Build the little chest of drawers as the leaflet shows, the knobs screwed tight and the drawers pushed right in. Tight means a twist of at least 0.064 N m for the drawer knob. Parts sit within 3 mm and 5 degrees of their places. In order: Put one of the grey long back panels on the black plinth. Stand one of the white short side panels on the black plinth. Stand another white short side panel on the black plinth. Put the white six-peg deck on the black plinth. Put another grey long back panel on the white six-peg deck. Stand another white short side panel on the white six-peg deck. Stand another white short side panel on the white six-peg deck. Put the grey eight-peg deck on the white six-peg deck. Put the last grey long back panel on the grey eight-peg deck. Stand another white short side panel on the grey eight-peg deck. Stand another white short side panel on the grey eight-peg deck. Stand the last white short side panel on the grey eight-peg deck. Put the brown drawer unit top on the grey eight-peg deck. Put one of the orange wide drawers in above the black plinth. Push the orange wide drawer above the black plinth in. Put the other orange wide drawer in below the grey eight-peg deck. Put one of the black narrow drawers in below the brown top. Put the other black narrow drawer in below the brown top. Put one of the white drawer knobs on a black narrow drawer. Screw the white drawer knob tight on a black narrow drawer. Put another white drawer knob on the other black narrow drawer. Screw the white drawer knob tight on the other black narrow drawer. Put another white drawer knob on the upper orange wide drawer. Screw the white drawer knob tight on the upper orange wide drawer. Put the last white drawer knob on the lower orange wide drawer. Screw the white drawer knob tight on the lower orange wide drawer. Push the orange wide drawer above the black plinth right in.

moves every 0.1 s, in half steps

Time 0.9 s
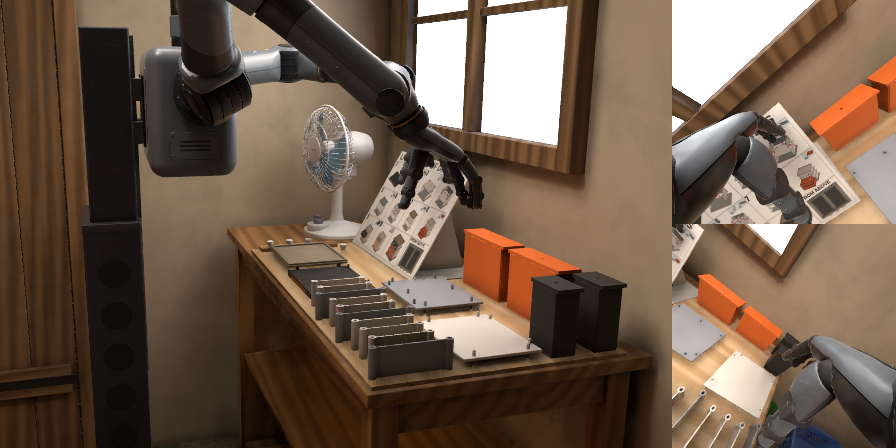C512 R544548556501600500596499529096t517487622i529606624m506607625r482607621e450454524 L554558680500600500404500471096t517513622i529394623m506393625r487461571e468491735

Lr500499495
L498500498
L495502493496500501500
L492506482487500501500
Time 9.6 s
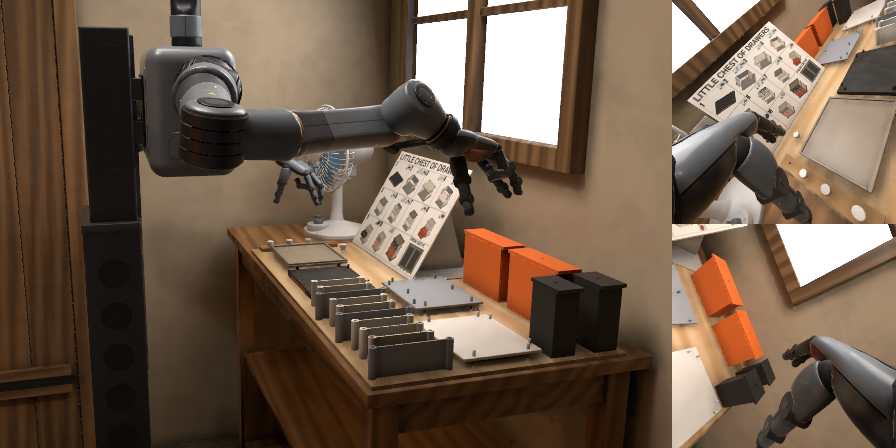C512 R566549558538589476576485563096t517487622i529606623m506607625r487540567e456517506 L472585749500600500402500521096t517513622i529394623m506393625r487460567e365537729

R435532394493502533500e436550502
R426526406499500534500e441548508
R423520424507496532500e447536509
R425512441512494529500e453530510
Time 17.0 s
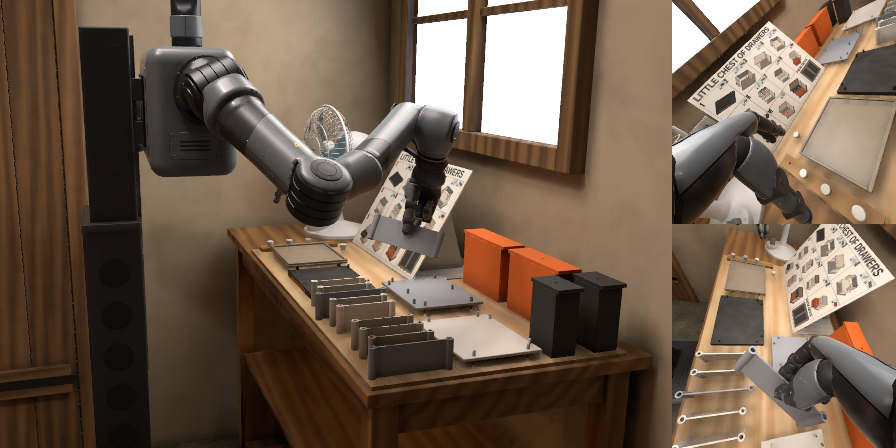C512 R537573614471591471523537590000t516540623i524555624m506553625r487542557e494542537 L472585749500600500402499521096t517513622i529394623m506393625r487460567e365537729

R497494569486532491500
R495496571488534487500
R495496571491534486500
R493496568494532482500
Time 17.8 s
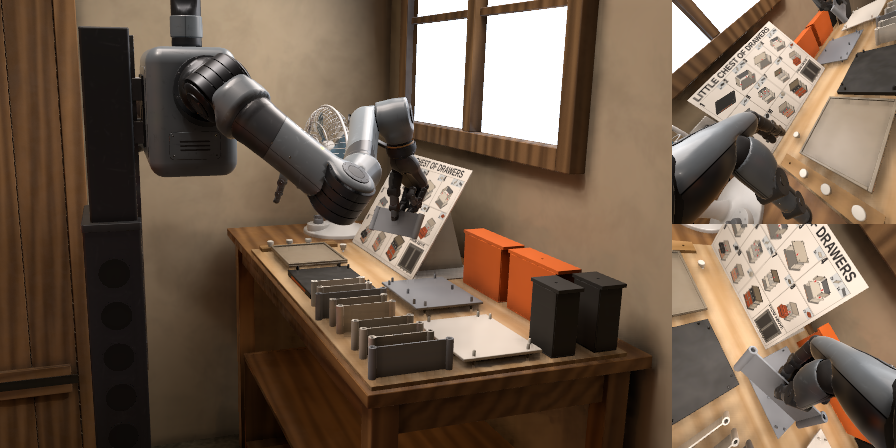C512 R535572642476593473568536564000t516540623i524555624m506553625r487542557e503546557 L472585749500600500402499521096t517513622i529394623m506393625r487460567e365537729

R473522558509528477500
R463534555513526476500
R454546553517524477500
R446554550519522478500
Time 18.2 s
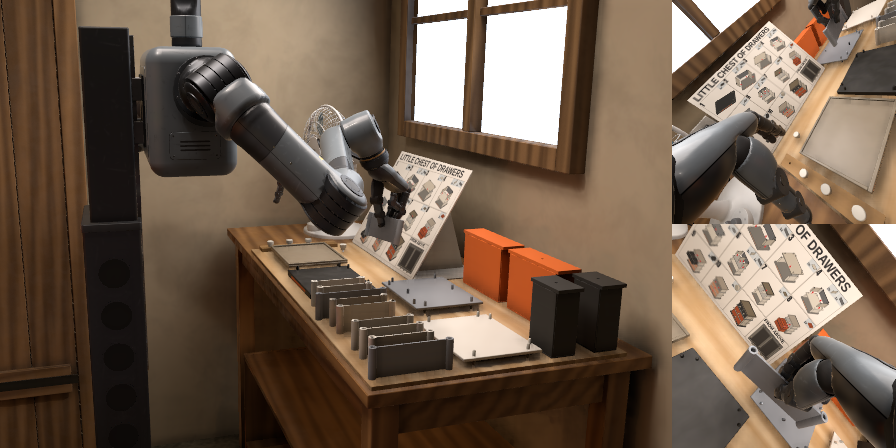C512 R527580657490599487586515549000t516540623i524555624m506553625r487542557e499553563 L472585749500600500402499521096t517513622i529394623m506393625r487460567e365537729

R441562546520520476500
R443564545519518478500
R451562538518516482500
R469554522513510488500
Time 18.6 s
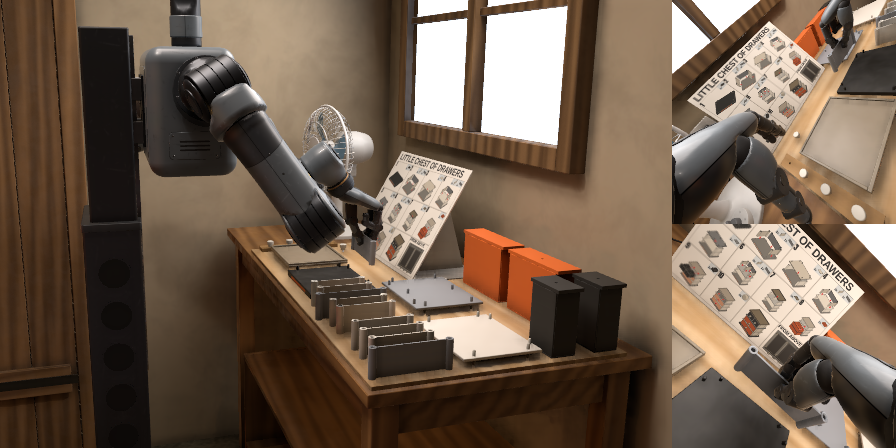C512 R517592666504600499592496539000t516540623i524555624m506553625r487542557e489562567 L472585749500600500402500521096t517513622i529394623m506393625r487460567e365537729

R488544508505504495500
R498524502
R500508500
hold
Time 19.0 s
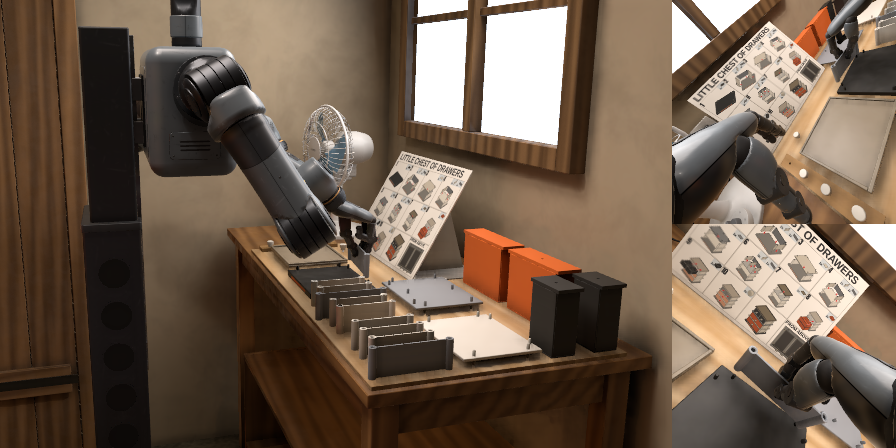C512 R514599668508600503593491536000t516540623i524555624m506553625r487542557e487563567 L472585749500600500402500521096t517513622i529394623m506393625r487460567e365537729

hold
R498502498496492499500t503524490m500485491r500501499
R499506496492486498500
R500510498494488499500
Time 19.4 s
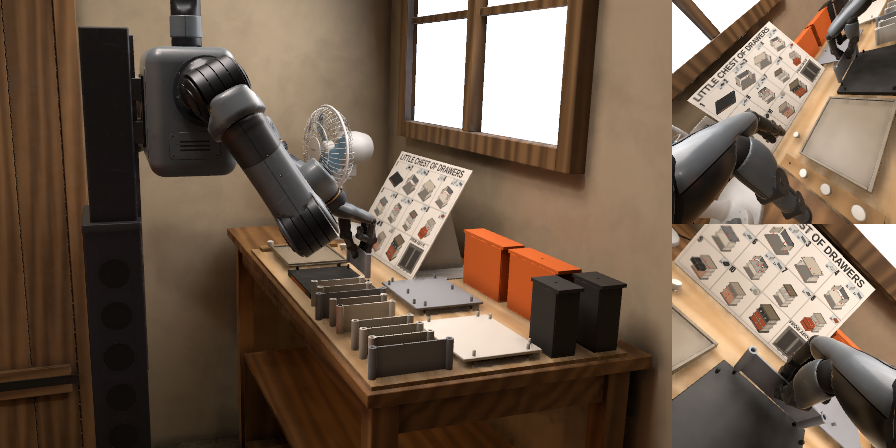C512 R514600668509600501591492541000t516540623i524555624m506553624r486543556e488563566 L472585749500600500402500521096t517513622i529394623m506393625r487460567e365537729

R500514498
R500520498
R500520500e502500500
R500512500e504498501
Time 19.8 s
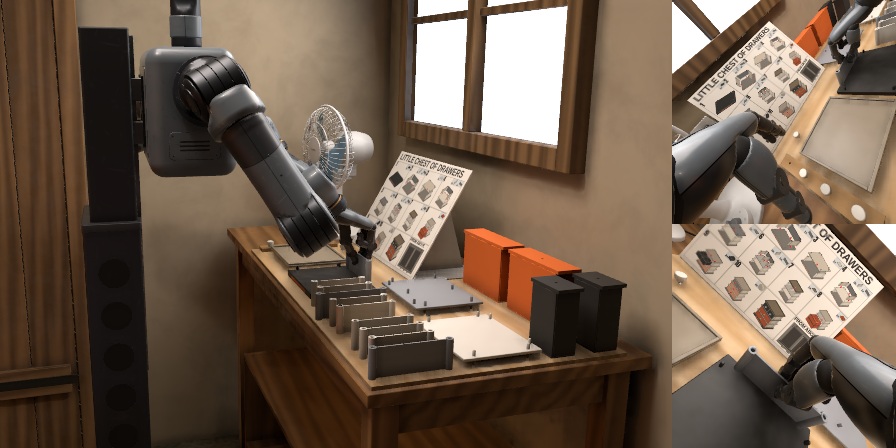C512 R514604668509600500590492543000t516540623i524555624m506553624r486543556e488563566 L472585749500600500402500521096t517513622i529394623m506393625r487460567e365537729

R500504500
hold
hold
Rt501512496i500494498m500492496 Lt500495502i499505501m500506500
Rt500499500i500499500m500499500 Lt500489502i499511501m500511500
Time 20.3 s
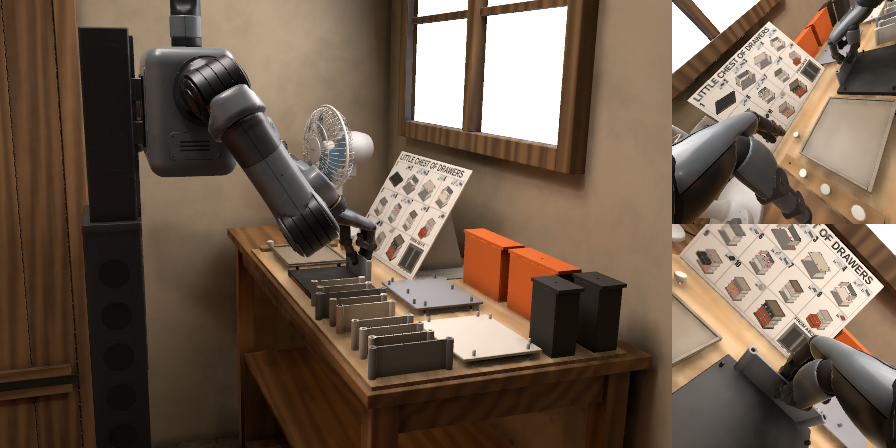C512 R514604668509600500590492543000t516540624i524555624m506553624r486543556e488562566 L472585749500600500402500521096t517512622i529396624m506395625r487460567e365537729

Ri500501500m500501500 Lt500489501i499512501m500512500
Rt500499500i500502500m500502500 Lt500489500i499512500m500512500
Rt500499500i500502500m500502500 Lt500489500i499511500m500512500
Rt500498500i500503500m500503500 Lt500488500i499511500m500512500
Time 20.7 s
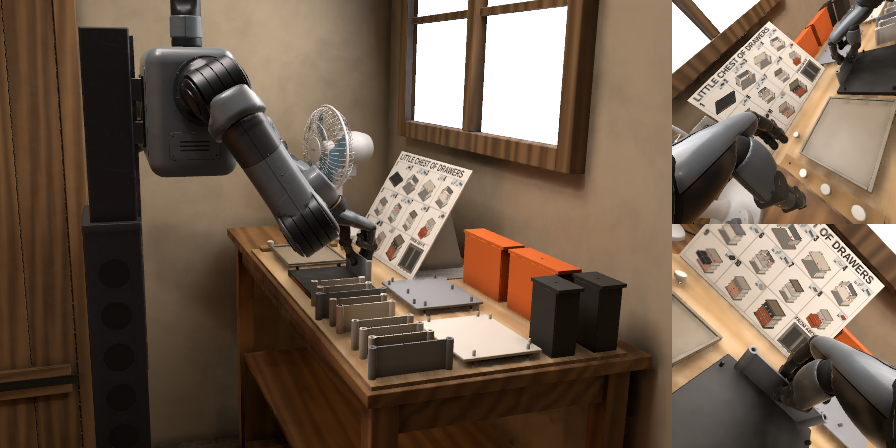C512 R514604668509600500590492543002t516538624i524557625m506555625r486543556e488562566 L472585749500600500402500521069t517497624i527412625m506411625r487460567e365537729

Rt500491500i501508500m500509500r500498504 Lt500487500i499511500m500512500
Rm500509500r500497506 Lt500488500i499511500m500512500
Ri500504500r500498507 Lt500490500i499512500m500512500
Rr500499506 Lt500491500i499512500m500512500
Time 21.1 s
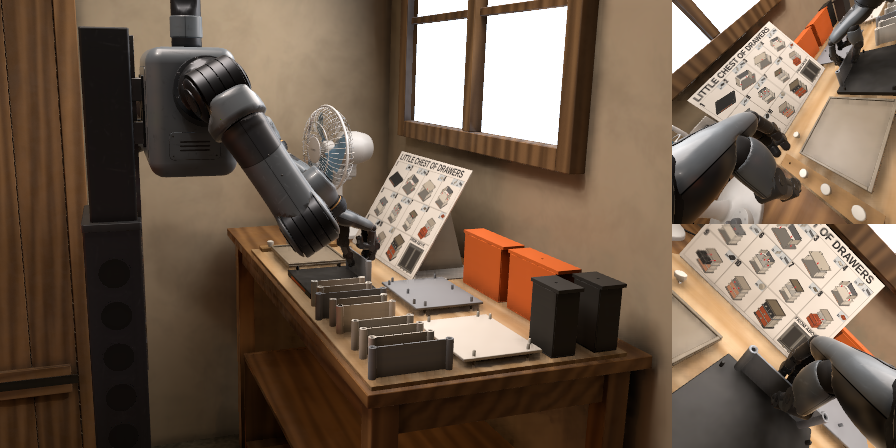C512 R514604668509600500590492543018t516529624i525565625m506564625r487540562e488562566 L472585749500600500402500521039t517482624i526427625m506426625r487460567e365537729

Rr500500504 Lt500491500i499506500m500505500
Rr500500503 Lt500492500i500505500m500505500
Lt500493498i499506498m500505498r500500499
Lt500499500i500502500m500502500r500500499
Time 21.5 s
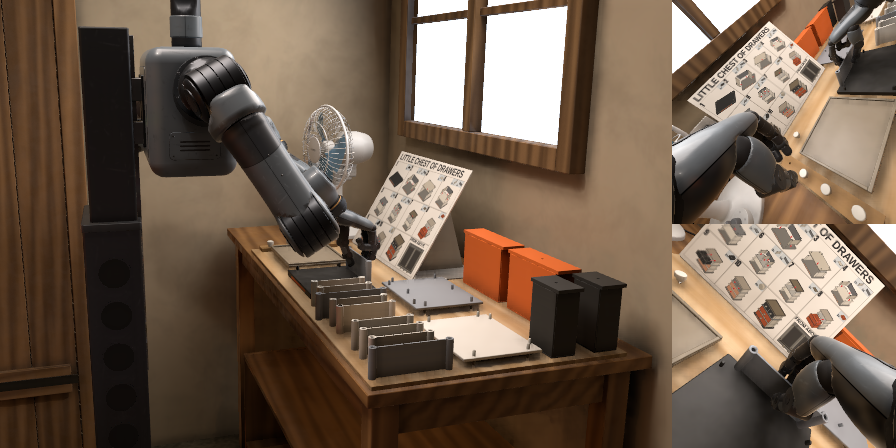C512 R514604668509600500590492543019t516529624i525565624m506565625r487540566e488562566 L472585749500600500402500521022t517473624i525434625m506434625r487460567e365537729

Lt500498500i500502500m500501500
Lt501489497i500505498m500505498r500500498
Lt500499500i500500499m500501500r500500501
Li500497501m500498501
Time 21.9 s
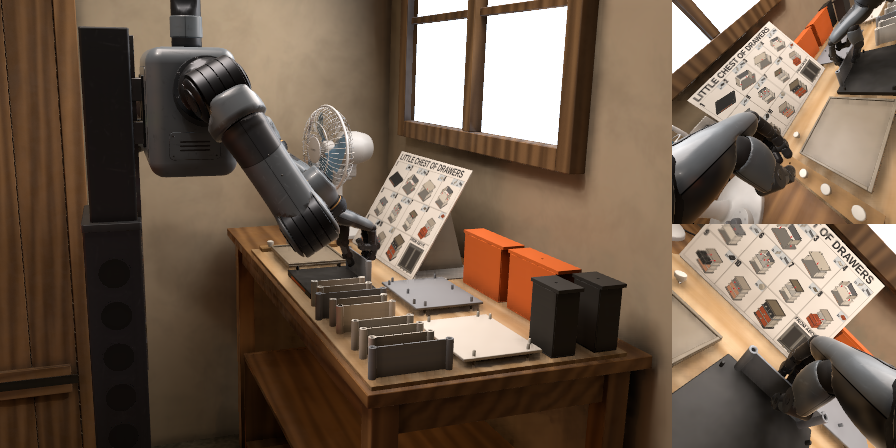C512 R514604668509600500590492543019t516529624i525565624m506565625r487540567e488562566 L472585749500600500402500521010t518465622i525440623m506439623r487460565e365537729

hold
hold
R500484498 L513502488498502502500
R500460498 L535502469496506501500
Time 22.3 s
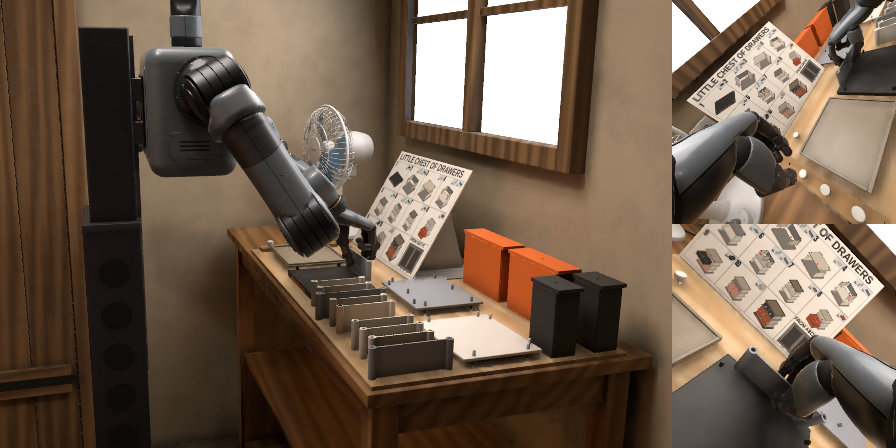C512 R514603668509600500590492543019t516529624i525565624m506565625r487540567e488562566 L473585748499600499402499521018t517470623i525436625m506435625r487460567e366537729

R513450487499504504500 L560502452494508501500
R536456465496508507500 L574504441491510502500
R557470445497512512500e514480462 L577504431489512502500
R569482429497514514500e513476452 L572504422489514502500
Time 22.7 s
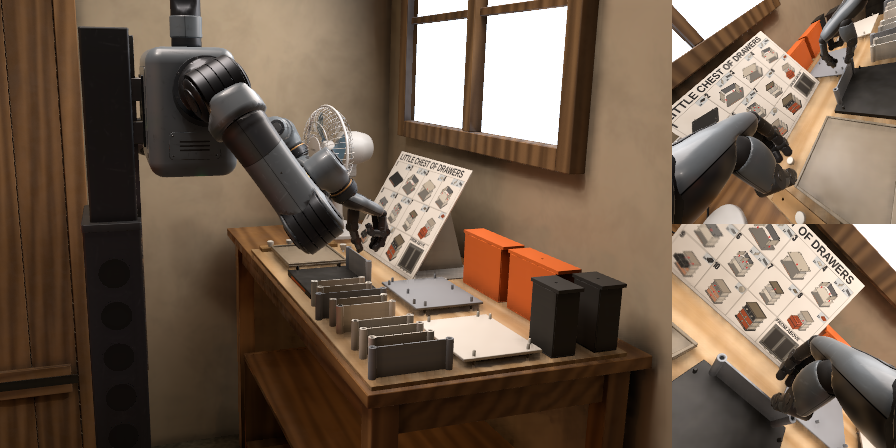C512 R519594663505600499592496539019t516529624i525564624m506565625r487540567e491560562 L485586738498600494404499527019t517470623i525436625m506435625r487460567e378540737

R572486422497514514500e505476448 L562504413490516500500
R569486419497514512500e501476447 L551504407492518500500
R565484416499514512500e499474447 L542506403490520500500
R562482413499514512500e498472444 L536506399490522498500
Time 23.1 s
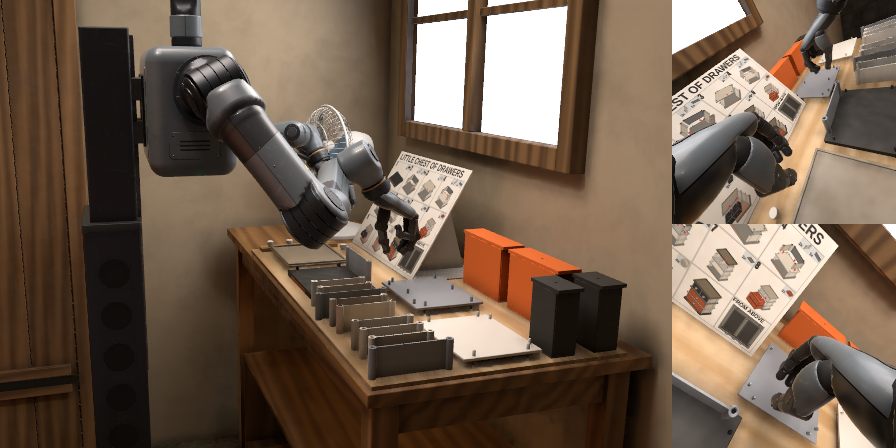C512 R536591643493600498596507528019t516529624i525564624m506565625r487540567e491554550 L499587716495599487409501541019t517470623i525436625m506435625r487460567e393545740

R558476412500512510500 L532506399492522498500
R553472409500510508500 L527506395494524499500
R549468408501510506500 L523506395495528497500
R544464409503508505500 L523504396495528495500
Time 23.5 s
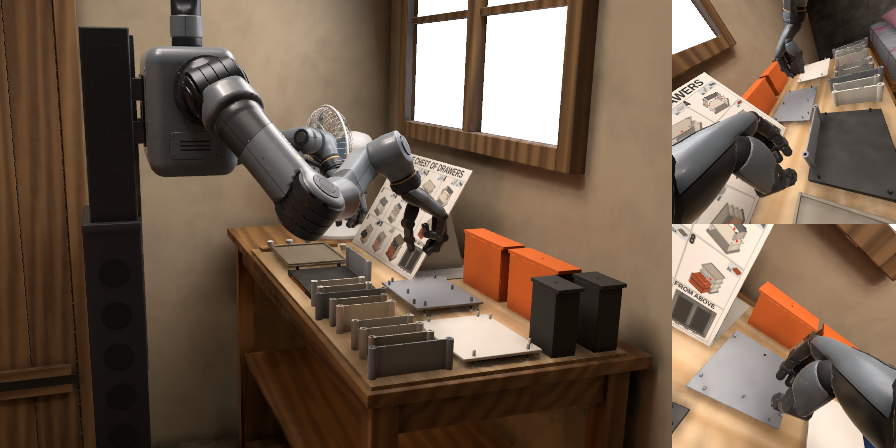C512 R547585624486599499597514520019t516529624i525564624m506565625r487540567e489548538 L506589693493598483418504557019t517470623i525436625m506435625r487460567e405551738

R541458409503506505500 L523504395497530495500
R536454410502506502500 L521506394499530494500
R532450411502504500500e479452446 L517506393501532494500
R526444411502502500500 L509506393502532492500
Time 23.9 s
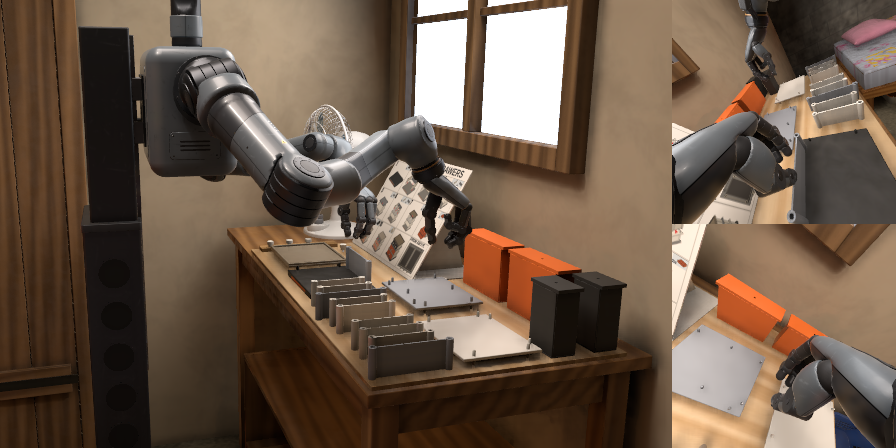C512 R555575604484599502598515516019t516529624i525564624m506565625r487540567e484539526 L511591670493598484433507574019t517470623i525436625m506435625r487460567e420556734

R521438414502502498500 L501504394502532490500
R516432418501500496500 L491504394504532491500
R511428421501498496500 L480504395506530491500
R508424424501496494500 L467504397506530489500
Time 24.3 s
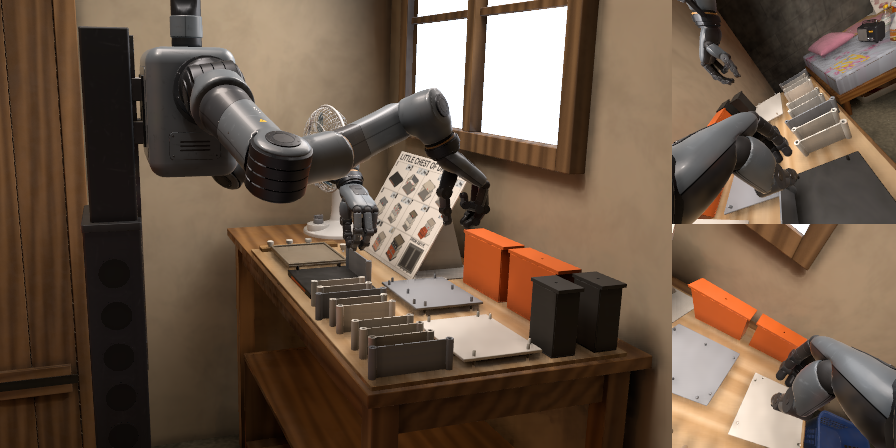C512 R559561586487599504598513517019t516529624i525564624m506565625r487540567e477528516 L509592647496599489454508588019t517470623i525436625m506435625r487460567e432560726

R503420431500494492500 L460506403506528489500e527520459
R495414438498492491500 L460506409506526491500
R490410444496490489500 L468514432504518493500
R488408450496488489500 L483528468501508496500
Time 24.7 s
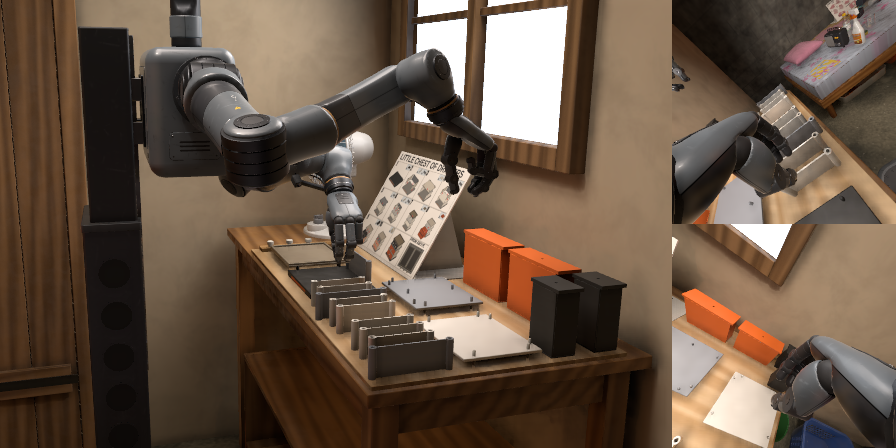C512 R558542572494600503597505522019t516529624i525564624m506565625r487540567e470523511 L502594628501600494471506596019t517470623i525436625m506435625r487460567e438563718

R487416458496488491500 L494530490500504498500
R488434471495490493500 L500516500
R494462482497494495500
R498484491
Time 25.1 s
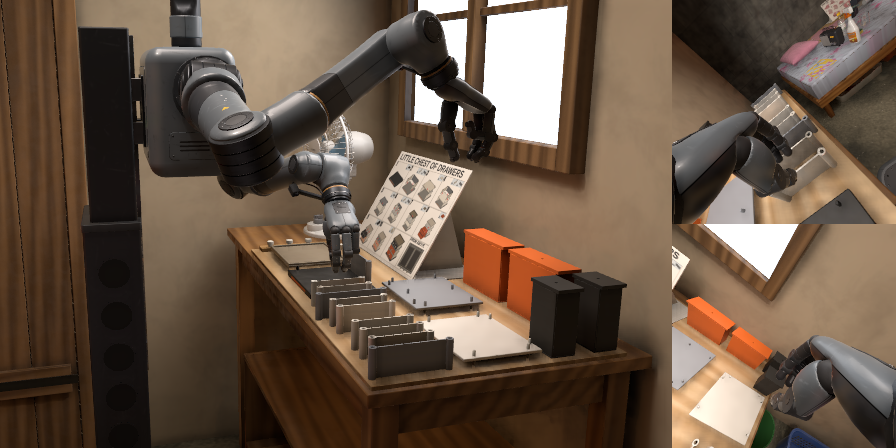C512 R556528565500600501596500530019t516529624i525564624m506565625r487540567e468522510 L501598627502600494473506596019t517470623i525436625m506435625r487460567e437564718

L500500500
hold
hold
L500514500500498500500
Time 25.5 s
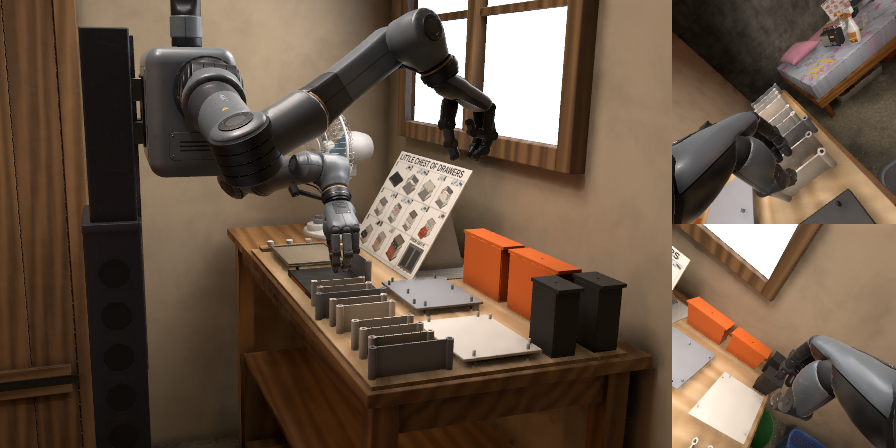C512 R556528564500600500596500530019t516529624i525564624m506565625r487540567e468522510 L501598627502600494473506596019t517470623i525436625m506435625r487460567e437564718

L502528500
L502536500
L500536500498500500500
L500536500
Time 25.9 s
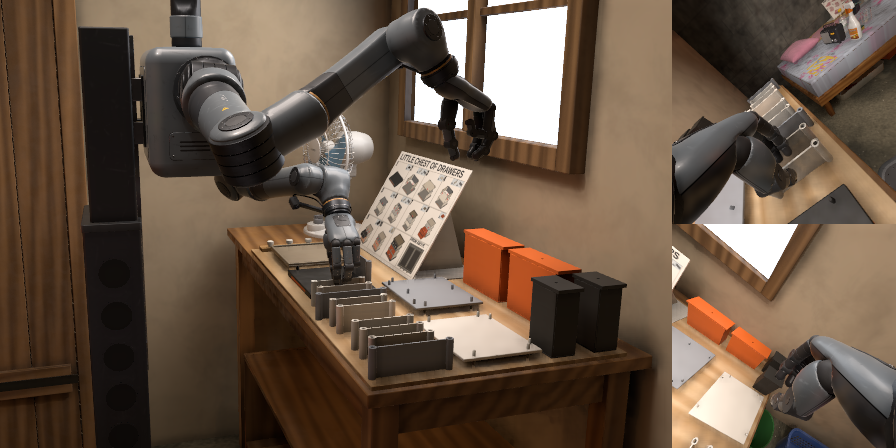C512 R556528564500600500596500530019t516529624i525564624m506565625r487540567e468522510 L501605627502600494472507596019t517470623i525436625m506435625r487460567e435565717

L500532502
L500520500
hold
hold
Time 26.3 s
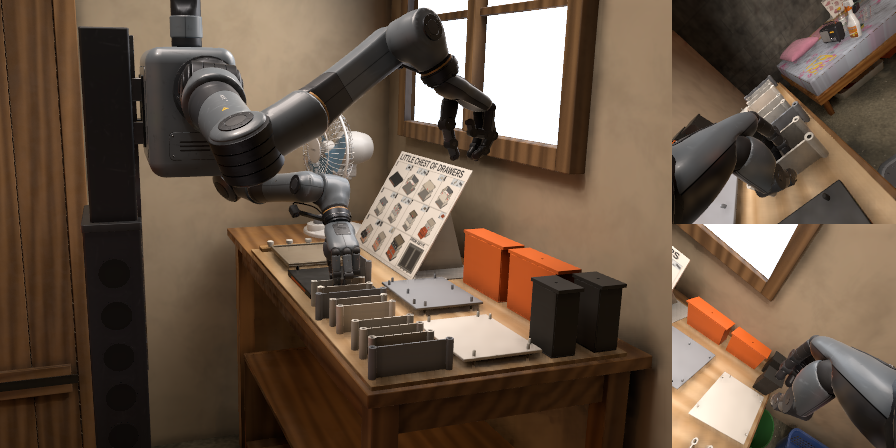C512 R556528564500600500596500530019t516529624i525564624m506565625r487540567e468522510 L501609627502600493472507596019t517470623i525436625m506435625r487460567e434565716

hold
Lt500496500i499506500m500505500
hold
Lt500496500i499507500m500505500
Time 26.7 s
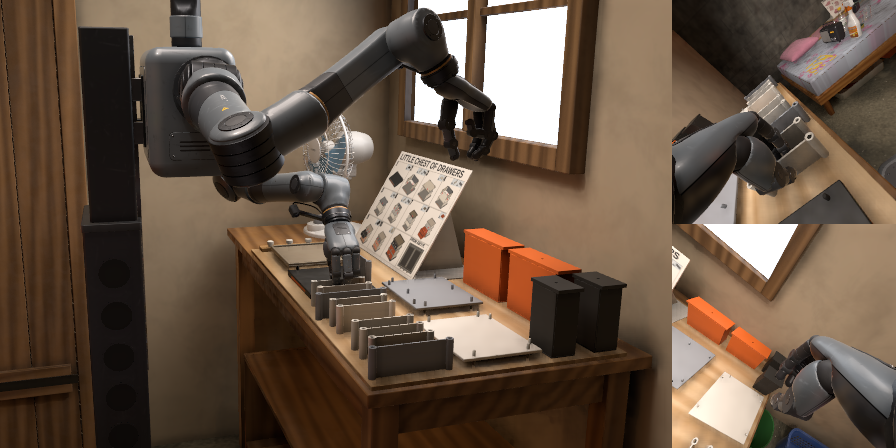C512 R556528564500600500596500530019t516529624i525564624m506565625r487540567e468522510 L501609627502600493472507596011t517467623i525441625m506440625r487460567e434565716

Lt500496500i499507499m500505500
Li499507499m500505500
Lt500496500m500505500
Lt500496500i500501500m500505500
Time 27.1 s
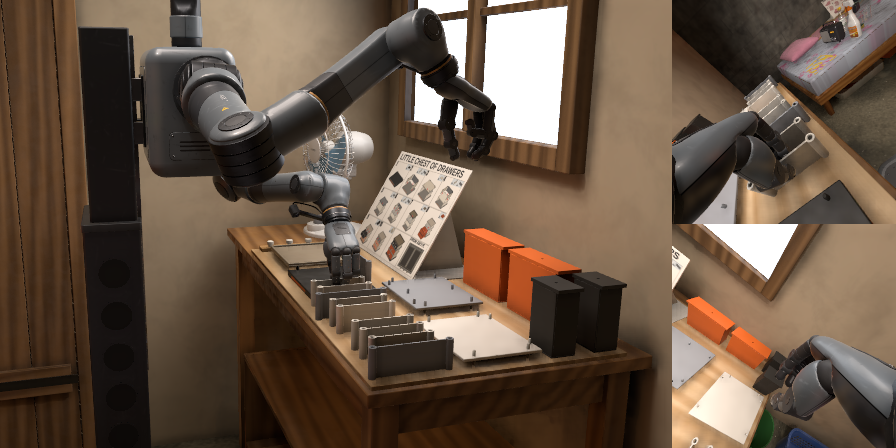C512 R556528564500600500596500530019t516529624i525564624m506565625r487540567e468522510 L501609627502600493472507596001t517464624i524447625m506446625r487460567e434565716

Lt501492498i500504499m500503498r500500499
Lt502484493i499509496m500506495r500500497
Lt503477489i499513493m500510493
L500486502502500500500i499513494m500509495r500500497
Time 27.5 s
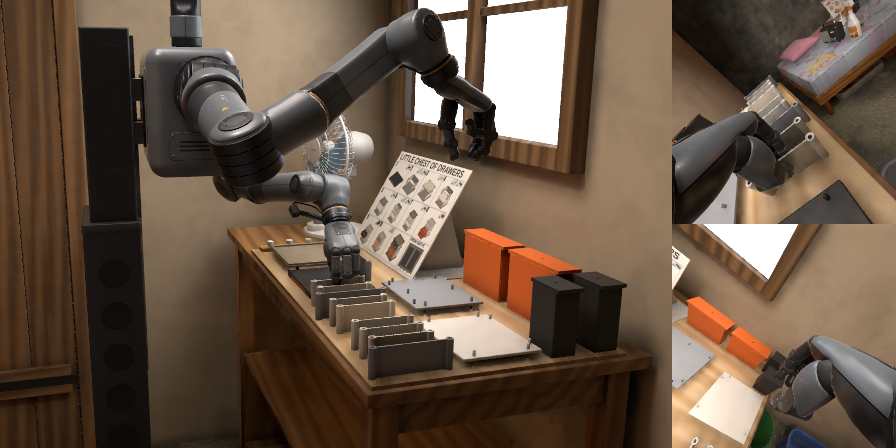C512 R556528564500600500596500530019t516529624i525564624m506565625r487540567e468522510 L501609627501600494472507596000t517461622i524447624m506447623r487460564e434565716

L499462504504502501500t503478491i499514495m500510496r500500497
L498452510510506502500r500500497
L496458518519512506500i499514494r500500497
L495468523527518508500
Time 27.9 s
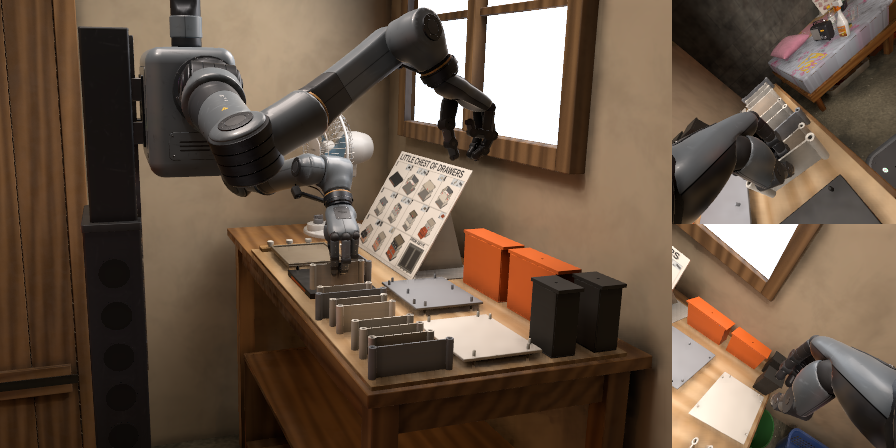C512 R556528564500600500596500530019t516529624i525564624m506565625r487540567e468522510 L501600630499600504478496598000t517462623i524448625m506448624r487460560e440562718

L494476527528520510500m500509495r500499497
L491482533528518510500
L486482544528518510500
L477486560524514511500r500499498
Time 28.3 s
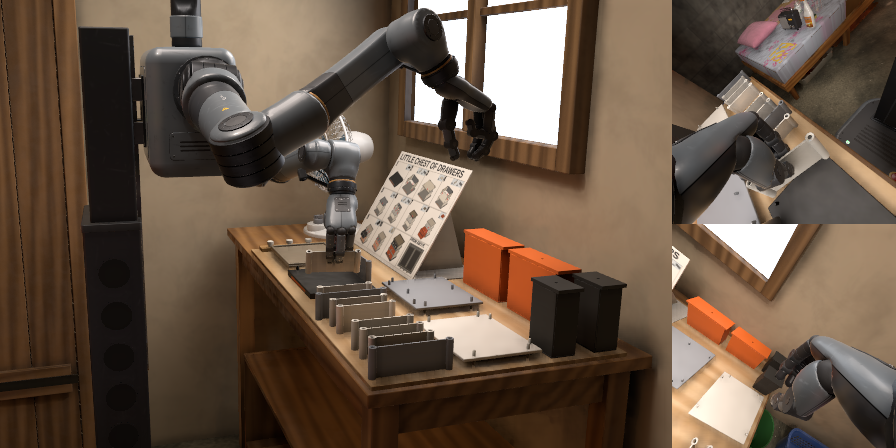C512 R556528564500600501596500530019t516529624i525564624m506565625r487540567e468522510 L498595639494597524493475597000t517462623i524448625m506448624r487459558e450556720

L466494579514504511500
L459502591503496507500e436490558
L460504598497494505500e416488564
R498498502 L468504597489490502500
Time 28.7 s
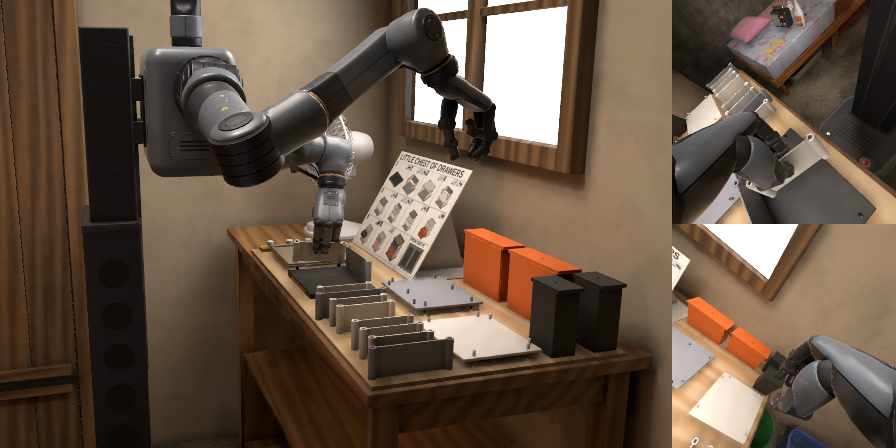C512 R556528565500600501596500530019t516529624i525564624m506565625r487540567e468522510 L490595659488596525492474596000t517462623i524448624m506448624r487458556e438553732

L479502596481486494500
L491500588476484489500
L499500578474484488500
L504502566474484488500
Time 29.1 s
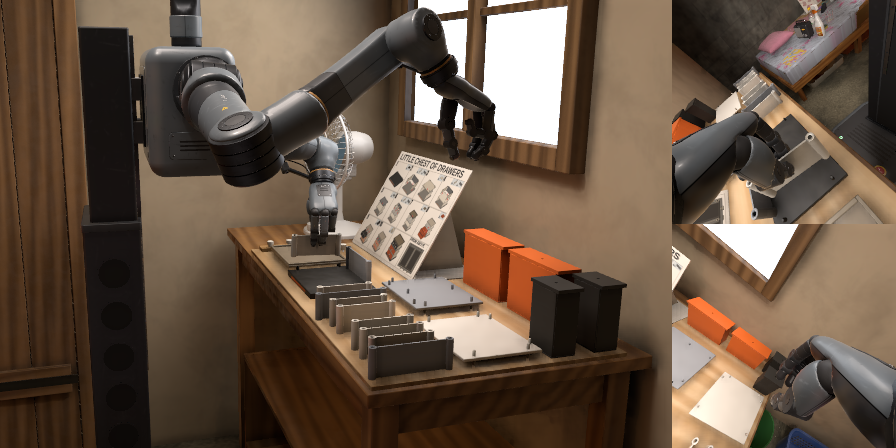C512 R556528565500600501596500530019t516529624i525564624m506565625r487540567e468522510 L488596677495600506479493598000t517462623i524448624m506448624r487458556e416546743

L505504561474486488500
L504514548480490489500
L503528525489494494500
L500530508
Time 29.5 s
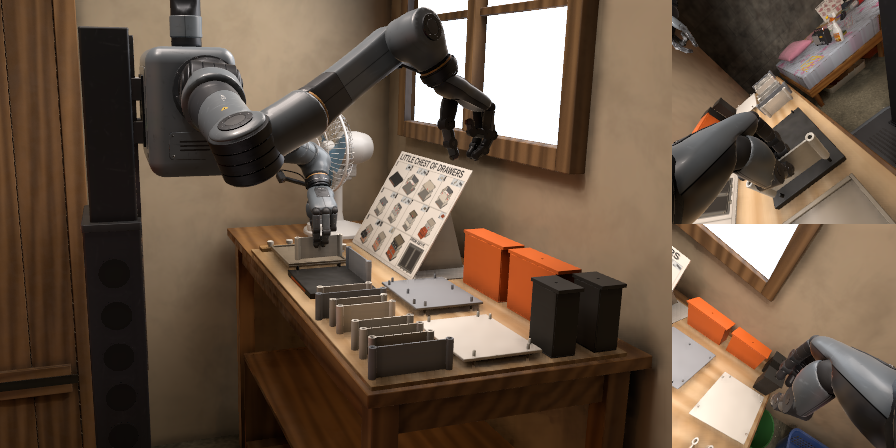C512 R556528565500600501596500530019t516529624i525564624m506565625r487540567e468522510 L489600684501600493473507596000t517462623i524448624m506448624r487458556e404542745

hold
L500504500m500508495r500499500
hold
hold
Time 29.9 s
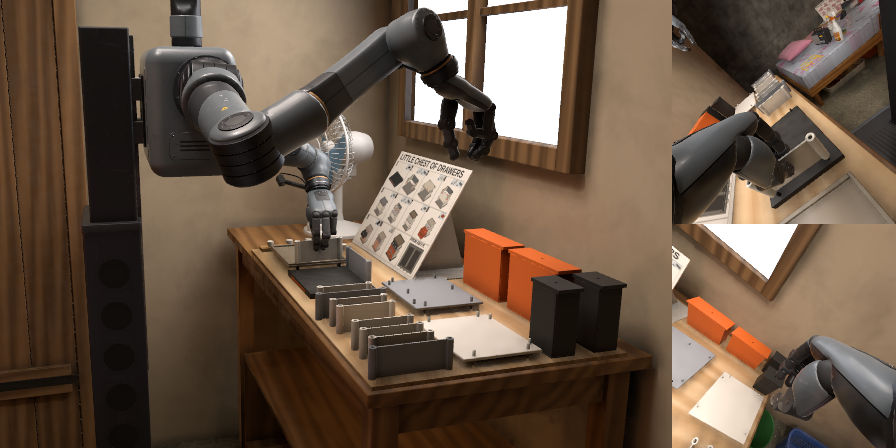C512 R556528564500600500596500530019t516529624i525564624m506565625r487540567e468522510 L489601684501600494473506596000t517461623i524448625m506448623r486457556e404543744

L502502500498498502500
L504504501494496501500
L502510500
L498516500
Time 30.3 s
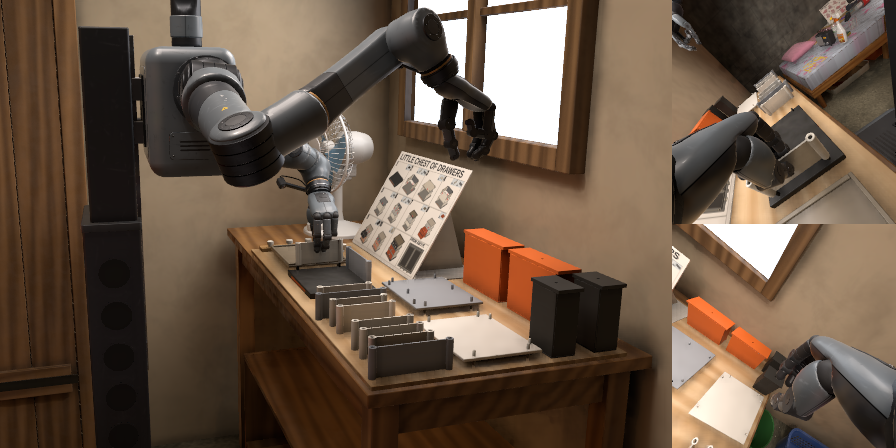C512 R556528564500600500596500530019t516529624i525564624m506565625r487540567e468522510 L489603684501600491471509595000t517461623i524448625m506448623r486457556e404544744

L498520500
L500520500
L500512500
L500504500i499514493m500507496
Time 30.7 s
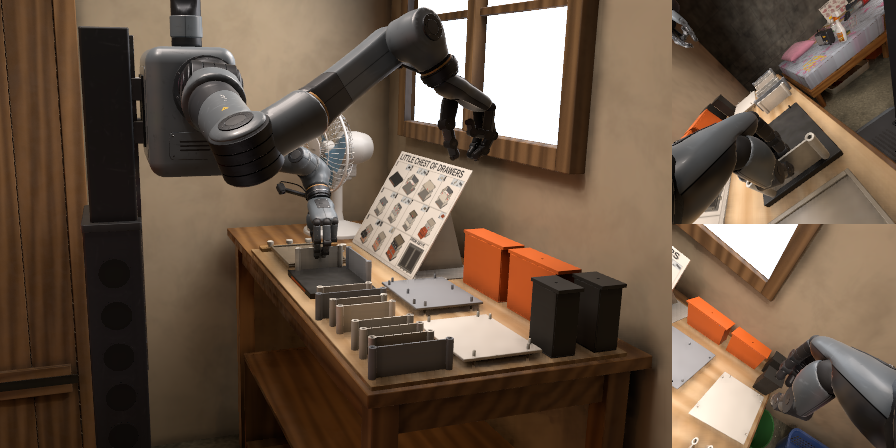C512 R556528564500600500596500530019t516529624i525564624m506565625r487540567e468522510 L489606684501600491471509595000t517461623i524448624m506448623r486457556e404545743

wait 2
Lt502488496i499508497m500504498
Lt500501500i500501500m500501500
Li500499500m500499500
Lt500501500i500499500m500498500
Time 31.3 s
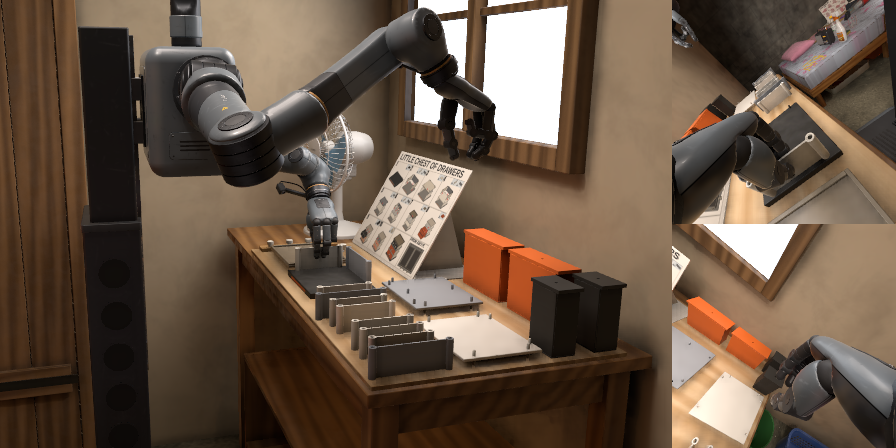C512 R556528564500600500596500530019t516529624i525564624m506565625r487540567e468522510 L489606684501600491471509595001t517463623i524446625m506446624r486457556e404545743

Lt500501500i500498500m500498500
Lt500502500i500497500m500497500
Lt500509500i501489500m500491500r500501504
Lt500508500i501491500r500501505
Lt500504501m500494501r500501505
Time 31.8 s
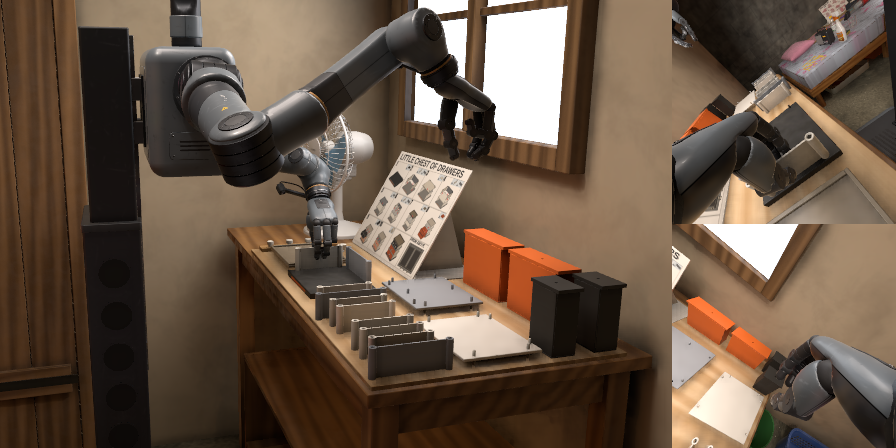C512 R556528564500600500596500530019t516529624i525564624m506565625r487540567e468522510 L489606684501600491471509595016t517470623i525437625m506438624r487458560e404545743

Lr500501505
Lr500501505
Lm500499500r500501504
hold
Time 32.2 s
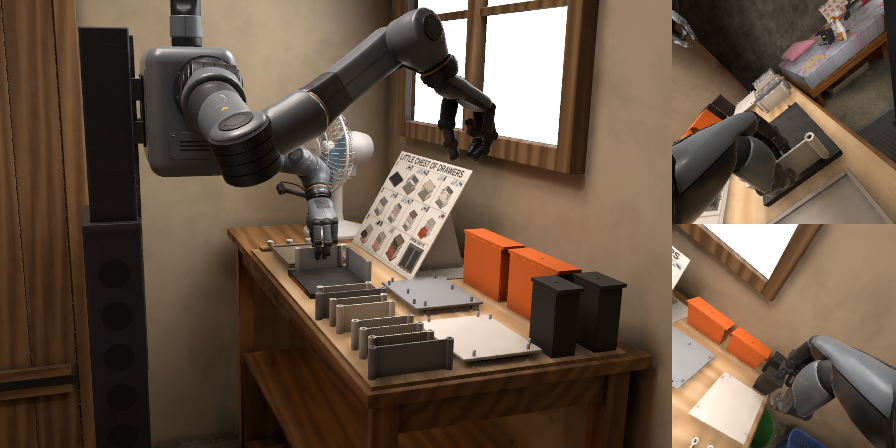C512 R556528564500600500596500530019t516529624i525564624m506565625r487540567e468522510 L489606684501600491471509595019t517471624i525436625m506436625r487460566e404545743

L500498500
L500484500
L500462500
L501446494
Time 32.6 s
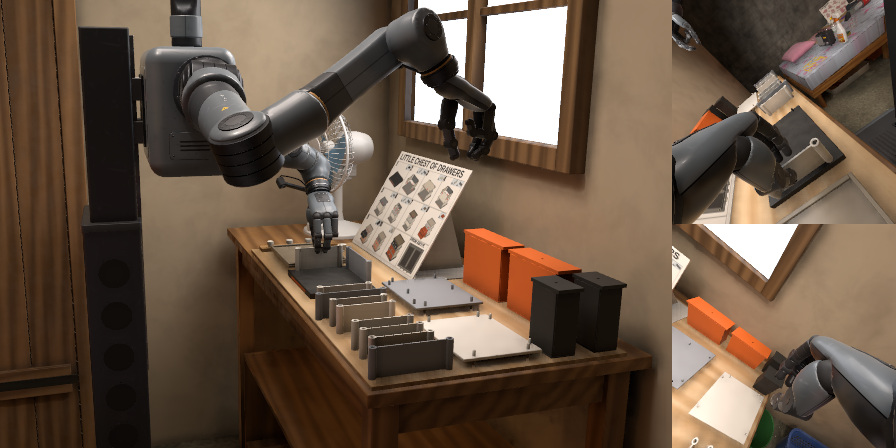C512 R556528564500600500596500530019t516529624i525564624m506565625r487540567e468522510 L489602684501600491471509595019t517471624i525436625m506435625r487460567e404543744

L504440480
L509454457
L517478424
L521494402500502500500
